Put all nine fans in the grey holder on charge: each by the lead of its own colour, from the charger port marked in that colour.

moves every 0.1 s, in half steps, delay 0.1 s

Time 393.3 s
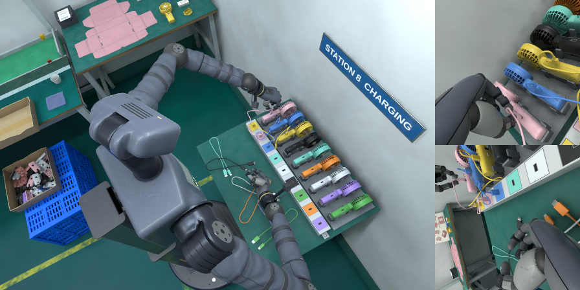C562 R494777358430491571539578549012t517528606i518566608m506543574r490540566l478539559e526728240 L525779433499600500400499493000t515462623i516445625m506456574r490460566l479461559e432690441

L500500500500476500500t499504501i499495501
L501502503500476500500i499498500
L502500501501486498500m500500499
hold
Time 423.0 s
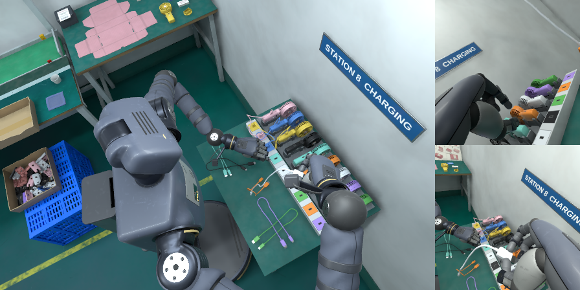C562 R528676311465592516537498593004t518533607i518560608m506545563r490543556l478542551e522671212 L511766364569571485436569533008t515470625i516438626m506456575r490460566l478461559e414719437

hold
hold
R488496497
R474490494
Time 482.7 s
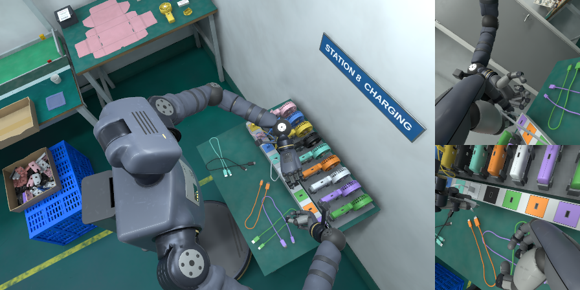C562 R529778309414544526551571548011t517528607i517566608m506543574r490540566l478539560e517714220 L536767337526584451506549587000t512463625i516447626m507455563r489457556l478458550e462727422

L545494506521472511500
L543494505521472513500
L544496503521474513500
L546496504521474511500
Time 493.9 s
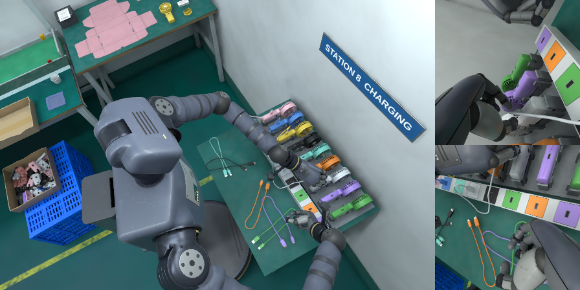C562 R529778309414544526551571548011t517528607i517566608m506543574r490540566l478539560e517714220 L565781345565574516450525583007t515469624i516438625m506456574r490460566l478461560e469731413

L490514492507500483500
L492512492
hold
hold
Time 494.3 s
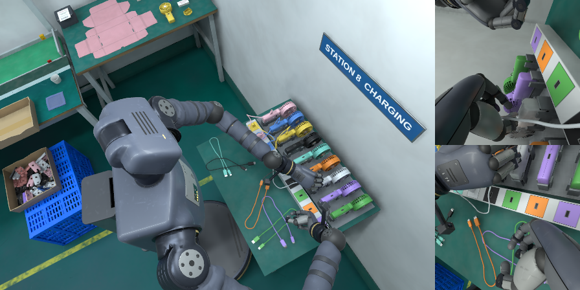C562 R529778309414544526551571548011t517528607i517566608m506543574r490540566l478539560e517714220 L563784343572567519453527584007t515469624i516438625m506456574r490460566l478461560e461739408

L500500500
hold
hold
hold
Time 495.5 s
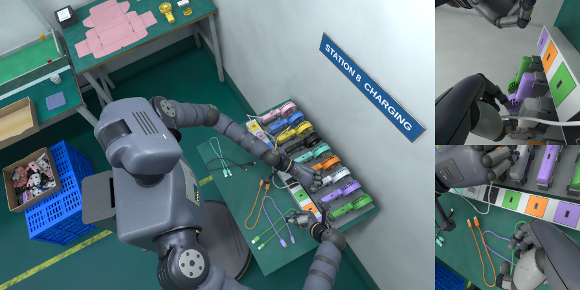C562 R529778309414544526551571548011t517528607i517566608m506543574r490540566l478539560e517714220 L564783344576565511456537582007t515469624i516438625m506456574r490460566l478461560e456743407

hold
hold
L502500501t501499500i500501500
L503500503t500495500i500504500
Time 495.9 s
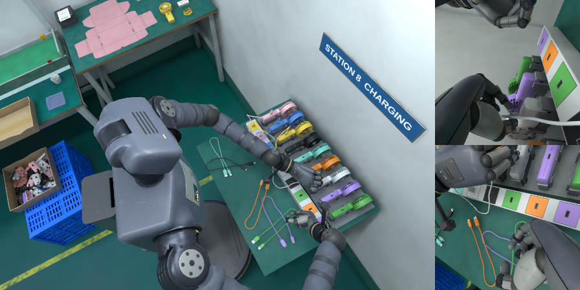C562 R529778309414544526551571548011t517528607i517566608m506543574r490540566l478539560e517714220 L564783344576565511456537582007t515469624i516438625m506456574r490460566l478461560e456743407

Li500504500
Lt500496500i500505500
Lt500496500i500505500
Lt500496500i501505500
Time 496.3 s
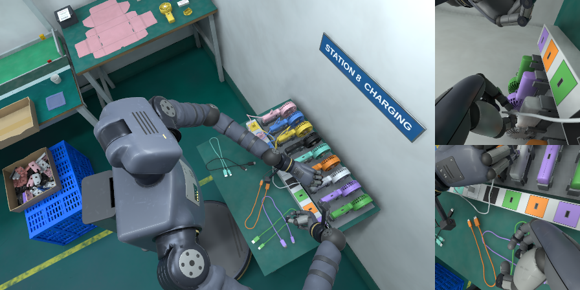C562 R529778309414544526551571548011t517528607i517566608m506543574r490540566l478539560e517714220 L564783345576565511456537582000t515464624i516443626m506456574r490460566l478461560e456743407

Lt500498499i500503499
Lt501494498i501507497m500500498r500500499l501500498
Lt502491497i502510496m500500497r500500497
Li501509497m500500497l501500497
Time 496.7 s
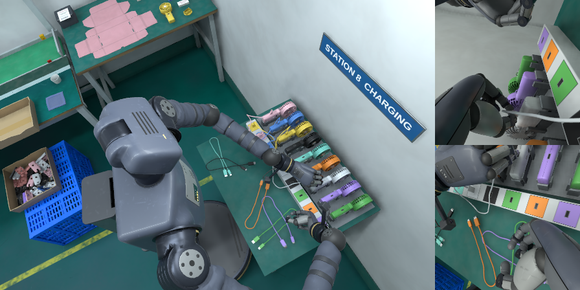C562 R529778309414544526551571548011t517528607i517566608m506543574r490540566l478539560e517714220 L564783345576565511456537582000t515463624i516445625m506456573r490460565l479461559e456743407

Lt501490497m500500497r500500497
Lm500500497r500500497l501499497
Lm500500497r500500497
L503490499500500504500i502509497m500500497r500500497l500500498
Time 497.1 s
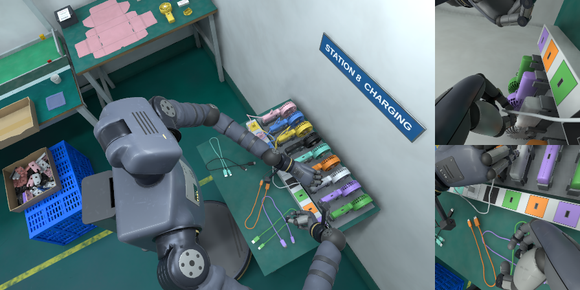C562 R529778309414544526551571548011t517528607i517566608m506543574r490540566l478539560e517714220 L564783345576565511456537582000t515462624i516445626m506456569r490460561l479460555e456743407

L503480497500502511500m500500497r500499497l500500498
L507480499502502520500
L509486499502502531500t502491497m500500497r500499498l500499498e581412538
L511490500502502536500e587400530
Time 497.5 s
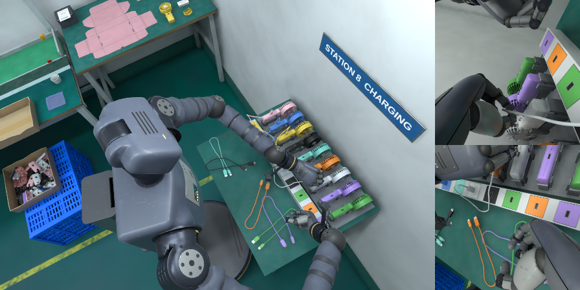C562 R529778309414544526551571548011t517528607i517566608m506543574r490540566l478539560e517714220 L565780344568572511453531583000t515462624i517445626m506456566r490459558l479460553e463735412

L509492499502502536500
L508492497502504536500i501510496m500499498r500499499l500499499
L508492497502504536500
L509494499502502536500
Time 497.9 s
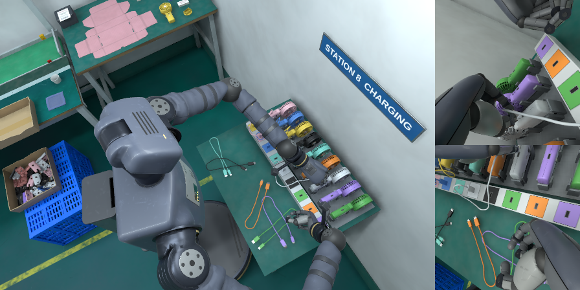C562 R529778309414544526551571548011t517528607i517566608m506543574r490540566l478539560e517714220 L566779344547588511449516584000t515462624i517445625m506455563r490458557l478459551e481715416

L509496499502502536500i501509497r499498499
L511494500501502533500e557410457
L513492501502500531500e535448463
L511492500501500533500e524486464
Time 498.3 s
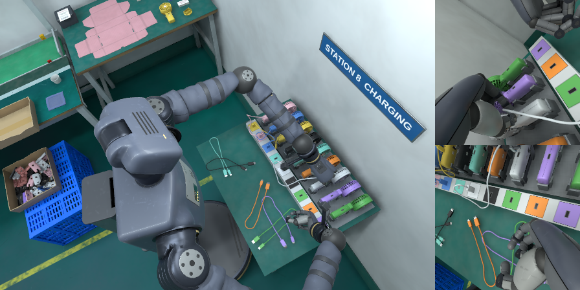C562 R529778309414544526551571548011t517528607i517566608m506543574r490540566l478539560e517714220 L568778345524596513448502585000t515462624i516445626m506455563r490457556l478458551e495694409

L510494498501502535500e517508464
L506494496500502526500
L500498496
L499498497499500502500
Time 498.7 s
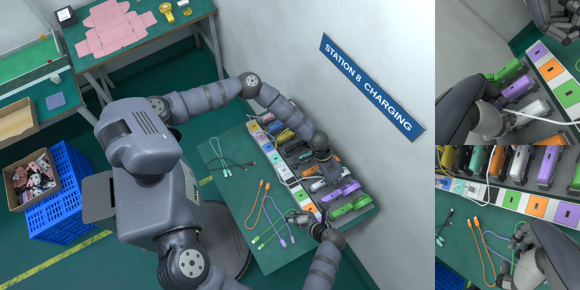C562 R529778309414544526551571548011t517528607i517566608m506543574r490540566l478539560e517714220 L569777345504599514449490586000t515462624i516445626m506455563r490457556l478458551e499693402

hold
hold
L499502502497498501500
L499506502490496502500
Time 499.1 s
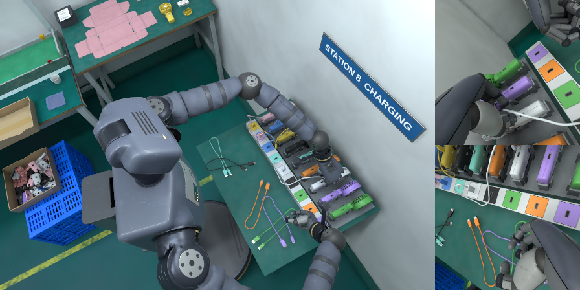C562 R529778309414544526551571548011t517528607i517566608m506543574r490540566l478539560e517714220 L569777344504599513449491586000t515462624i516445626m506455563r490457556l478458551e499693402

L498508504485492505500
L498510506485492505500
L498512506490496502500
L499508502496498500500
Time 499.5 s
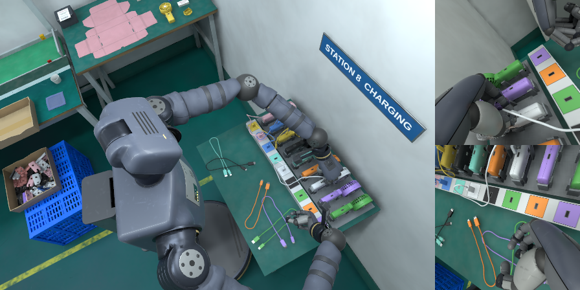C562 R529778309414544526551571548011t517528607i517566608m506543574r490540566l478539560e517714220 L568779345501600504445497584000t515462624i516445626m506455563r490457556l478458551e497698404

hold
hold
hold
L500500500
L500502500
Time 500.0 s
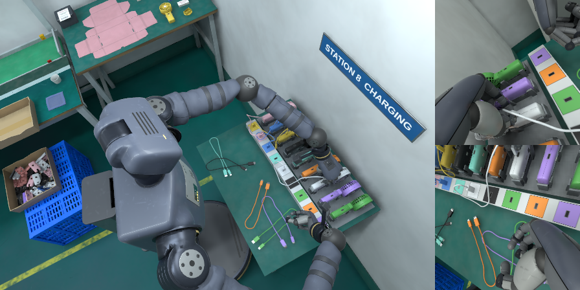C562 R529778308414544526551571548011t517528607i517566608m506543574r490540566l478539560e517714220 L568780345501600502445498583000t515462624i516445626m506455563r490457556l478458551e496699404

L503506499
L504508500
L502508501
L497510501
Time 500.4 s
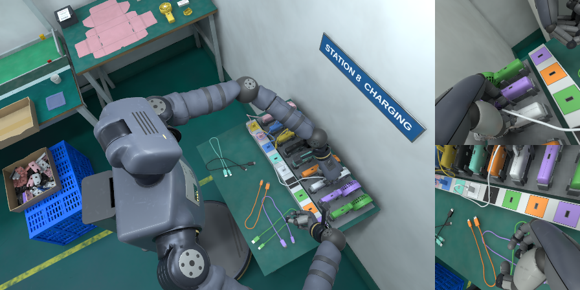C562 R529778308414544526551571548011t517528607i517566608m506543574r490540566l478539560e517714220 L569781345501600502445498583000t515462624i516445626m506455563r490457556l478458551e496700403

hold
Lt503492497
hold
hold
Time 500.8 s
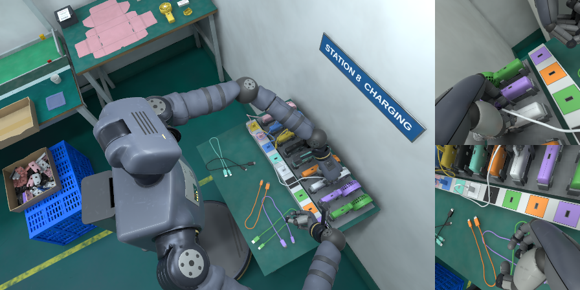C562 R529778309414544526551571548011t517528607i517566608m506543574r490540566l478539560e517714220 L569781345501600502445499583000t515462624i516445625m506455563r490457556l478458551e496701403

L497506501499498502500t503486495i503515494m500500501r500500501
L495506502t503481493i504520491
L495508502502498501500
L497510503502496501500t503481493r500500499
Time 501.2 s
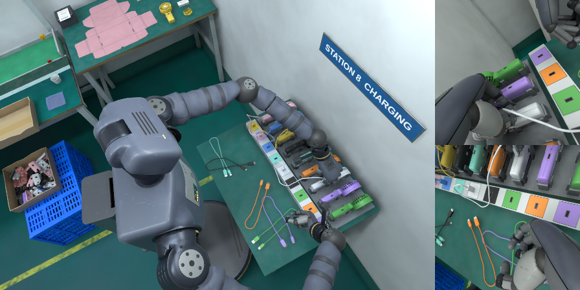C562 R529778309414544526551571548011t517528607i517566608m506543574r490540566l478539560e517714220 L569781344501600502444499583000t516462623i516445625m506455563r490457556l478458551e496701403

L497512503m500500499
L496514505
L496516505
hold
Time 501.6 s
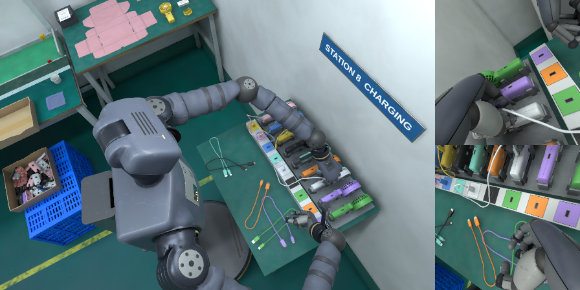C562 R529778308414544526551571548011t517528607i517566608m506543574r490540566l478539560e517714220 L569781345501600502442499582000t515461624i516445625m506455563r490457556l478458551e496700403

hold
hold
L497514503502506501500t505472487i506528485
L497514503500510500500t505468484i507532481
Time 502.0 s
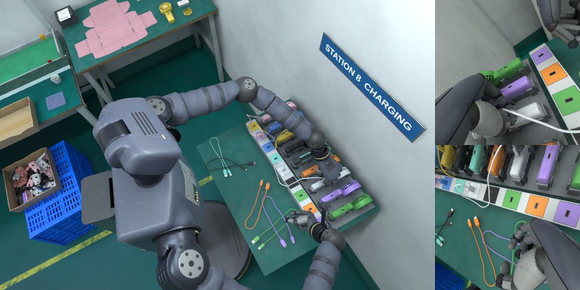C562 R529778308414544526551571548011t517528607i517566608m506543574r490540566l478539560e517714220 L569782345501600502443499582000t515461624i516446625m506455563r490457556l478458551e496700403

L496516505499512502500
L495520507501510503500t505468483i507532481
L495522507501506503500
L495524507
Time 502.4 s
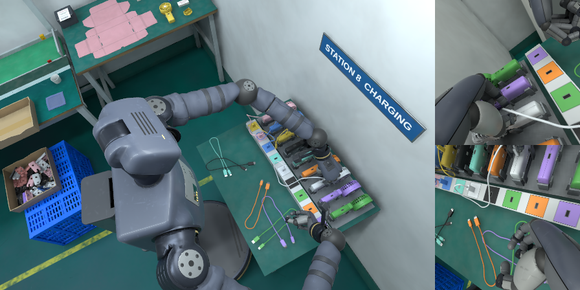C562 R529778308414544526551571548011t517528607i517566608m506543574r490540566l478539560e517714220 L569782345501600502449499586000t515461623i516446625m506455563r490457556l478458551e496703403

L495526507
L494526508
L496526509
hold
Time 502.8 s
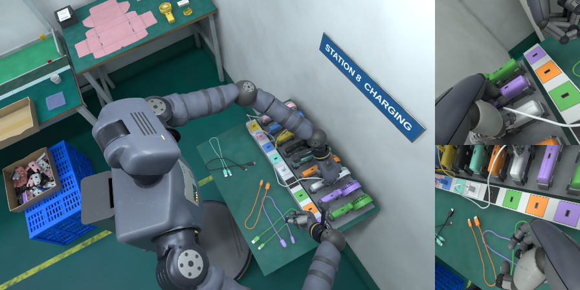C562 R529778308414544526551571548011t517528607i517566608m506543574r490540566l478539560e517714220 L568783345501600501450500586000t515460623i516445625m506455563r490457556l478458551e495704402

hold
hold
L493512506t502483493i503518492
L493504506t501500500i500501500
L495504507t500502500i499499500
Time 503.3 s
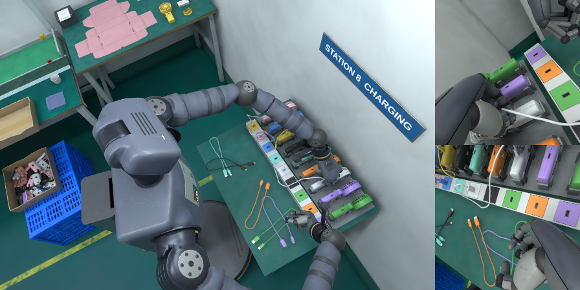C562 R529778308414544526551571548011t517528607i517566608m506543574r490540566l478539560e517714220 L569783345501600501450499586000t515460623i517445625m506455563r490457556l478458551e495704402

L494502504t500503500i498499499
L497496503t500504500i499498499
L497486501t500507500i499494499m500500502r500501502l500501501e505482504
L496472500t500507501i499494500m500503504r500503503l501503503
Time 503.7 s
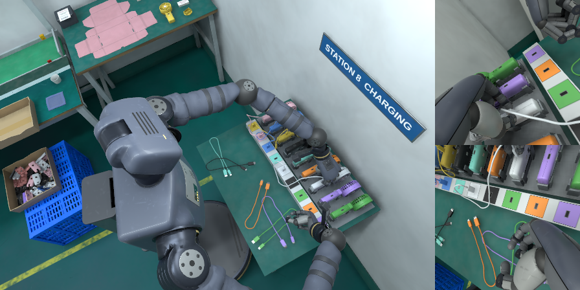C562 R529778309414544526551571548011t517528607i517566608m506543574r490540566l478539560e517714219 L568783346500600502450498586001t515463623i516440626m506455562r490457556l478458551e495703403

L488460502m500501505r500501505l501502505
L467458506500494500500i500499500m500501508r500501503
L449464509500486500500r500500502
L433482511497478501500t500501500m500500505r500500502l500500502
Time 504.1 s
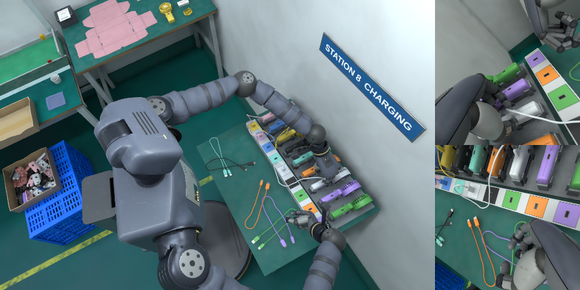C562 R529778308414544526551571548011t517528607i517566608m506543574r490540566l478539560e517714220 L564775346500600502448498585010t515470624i515434625m506457569r490459561l479461555e494696409

L426498510497474503500r500500502
L448502506497480503500r500500502l500500502
L478500500m500500501r500500502
Lr500500502l501500502
